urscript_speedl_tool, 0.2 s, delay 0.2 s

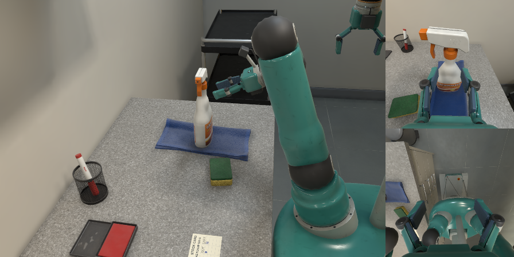R 474 428 968, 0 100 0, 98 0 -21, 96. L 56 516 943, -89 40 20, 22 0 98, 48. Camera 728, -3 57 82, 100 5 0

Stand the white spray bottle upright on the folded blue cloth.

speedl(in_tool([0.000, 0.000, 0.000, 0.00, 0.00, 0.00]), a=5) # right
rq_move(0) # right
speedl(in_tool([0.015, -0.001, -0.040, 0.00, 0.00, 0.00]), a=5) # left
rq_move(102) # left
